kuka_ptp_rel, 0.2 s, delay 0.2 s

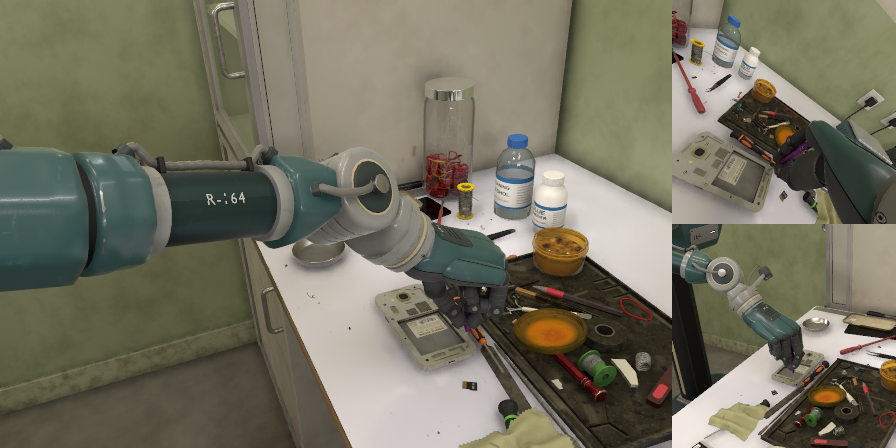R joints 98 61 -117 86 65 -33 47, 658 -339 57, 13 4 -99, 99 -5 13, 0, tips 15 41 124, 24 56 126, 6 53 125, -10 41 62, -21 40 56. Torso joints 581. Camera 398 -757 447, 26 83 -49, 94 -33 -8

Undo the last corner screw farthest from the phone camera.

PTP_REL {A1 -4.96, A2 -0.02, A3 6.83, A4 -5.09, A5 17.87, A6 -3.07, A7 -26.52}
GRIP(0.3)
